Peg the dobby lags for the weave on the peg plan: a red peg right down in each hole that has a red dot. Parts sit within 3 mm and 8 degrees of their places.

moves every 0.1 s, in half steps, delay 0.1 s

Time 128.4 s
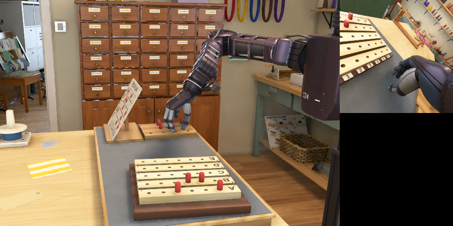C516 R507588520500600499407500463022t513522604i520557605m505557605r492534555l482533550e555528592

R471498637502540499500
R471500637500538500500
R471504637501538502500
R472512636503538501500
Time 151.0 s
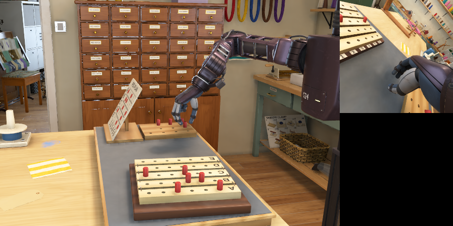C516 R515588538500600499402500479023t513522604i520557605m505557605r492534556l482533550e568531603

R510502635503538501500
R509506633501536502500
R508512631500534500500
R507524620502526499500
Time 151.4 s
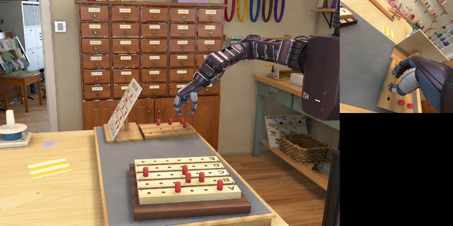C516 R517589565500600499400500504023t513522604i520557605m505557605r492533556l482533550e589535612

R506536604502514499500
R505542569503506501500
R503538537
R499524510
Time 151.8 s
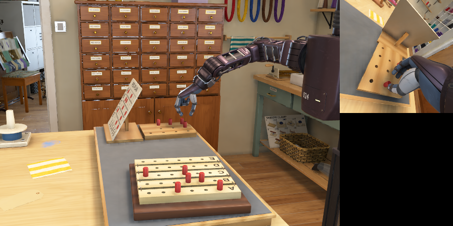C516 R518596581500600500401500511023t513522604i520557605m505557605r492533556l482533550e597537613

R500510500500500500500
hold
hold
hold
hold
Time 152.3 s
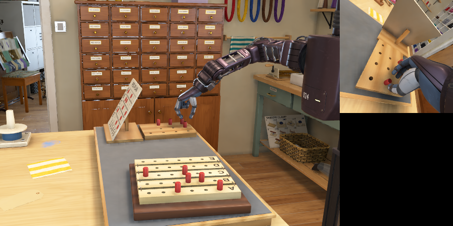C516 R518598581500600500401500511023t513522604i520557605m505557605r492533556l482533550e597537613

hold
R498498497
hold
R498498497
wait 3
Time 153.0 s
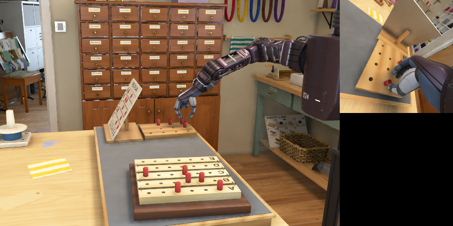C516 R518597581500600500401500511023t513522604i520557605m505557605r492533556l482533550e597537613

R501514497
R501528497t500505500i500496500m500495500
R499534498
R499530498i500496500m500494500
R502522499t500504500i500496500m500494500
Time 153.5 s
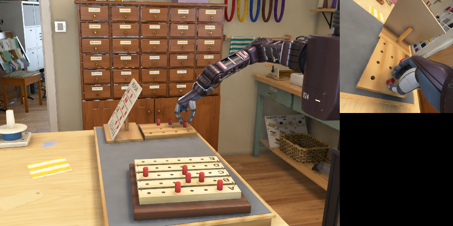C516 R518603581500600500401500511015t513526604i520554605m505553606r492533556l482533550e595537613

R502512499t500504500i500496500m500494500
Rt500504500i500496500m500494499
Rt500499500i500495500m500500499
hold
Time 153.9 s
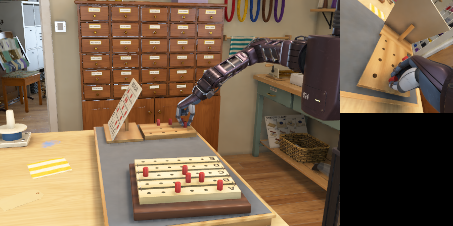C516 R518605581500600500401500511008t513528605i520550605m505548606r492533556l482533550e595537613

Rt500505499i499500500m500497499
R501500497t501511497i499499499m500494498r500500498l500500498
R501490497
R501470497t501510497i499497499r500500497l501500498
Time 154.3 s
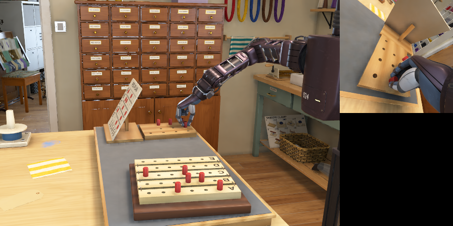C516 R518605581500600500401500511007t513529605i520549605m505548605r492533555l482533549e595537613

R495446482500494500500i499496499l501500498
R489426454500486500500t500509498m500494498r500500498
R482426418500476500500r500500498l500500498
R474446385500470500500
